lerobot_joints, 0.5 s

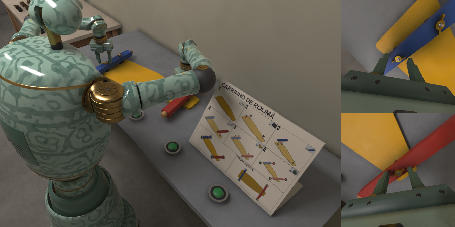R joints 103 34 -100 85 -118 97 -45, 570 -195 877, 0 0 -100, 91 -41 0, 48. L joints 97 59 -92 105 -126 102 51, 500 305 876, 1 0 -100, 59 -81 0, 48. Torso joints 251. Base. Camera -288 -768 1648, 59 46 -67, 62 -79 1
{"right_j1.pos": 103.0, "right_j2.pos": 34.3, "right_j3.pos": -100.2, "right_j4.pos": 84.8, "right_j5.pos": -117.5, "right_j6.pos": 97.3, "right_j7.pos": -45.0, "right_grip.pos": 44, "left_j1.pos": 96.8, "left_j2.pos": 58.5, "left_j3.pos": -91.9, "left_j4.pos": 104.6, "left_j5.pos": -125.9, "left_j6.pos": 102.0, "left_j7.pos": 50.9, "left_grip.pos": 44, "t1.pos": 250.7, "forward.pos": 0.0, "left.pos": 0.0, "turn_left.pos": 0.0}

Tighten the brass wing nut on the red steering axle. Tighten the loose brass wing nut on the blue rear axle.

{"right_j1.pos": 106.6, "right_j2.pos": 33.5, "right_j3.pos": -106.2, "right_j4.pos": 84.6, "right_j5.pos": -111.7, "right_j6.pos": 92.2, "right_j7.pos": -104.5, "right_grip.pos": 44, "left_j1.pos": 90.3, "left_j2.pos": 58.1, "left_j3.pos": -83.7, "left_j4.pos": 104.0, "left_j5.pos": -130.5, "left_j6.pos": 106.7, "left_j7.pos": 107.7, "left_grip.pos": 44, "t1.pos": 252.0, "forward.pos": 0.0, "left.pos": 0.1, "turn_left.pos": 0.0}
